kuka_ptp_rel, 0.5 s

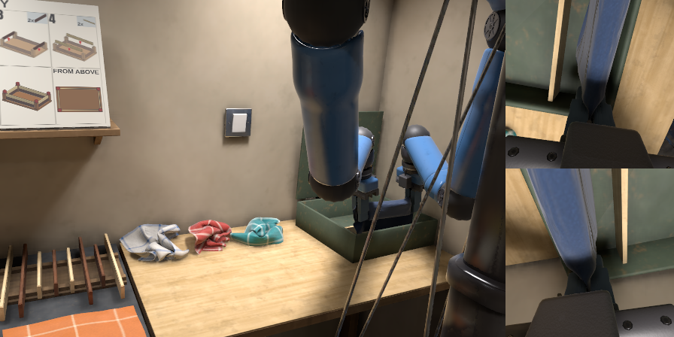R joints 26 8 103 -10 -103 -120, 443 -438 122, 4 -21 -98, 100 2 4, 8. L joints -49 29 71 6 -90 -40, 438 -228 123, 4 -21 -98, -100 -2 -3, 9. Torso joints 755. Base. Camera -424 577 549, 85 -45 -26, -45 -89 5

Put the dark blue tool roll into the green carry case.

R: PTP_REL {A1 -0.22, A2 -0.53, A3 -3.67, A4 -0.68, A5 2.99, A6 0.52}
R: GRIP(4.6)
L: PTP_REL {A1 0.30, A2 0.20, A3 -4.51, A4 1.47, A5 3.32, A6 -1.05}
L: GRIP(5.8)
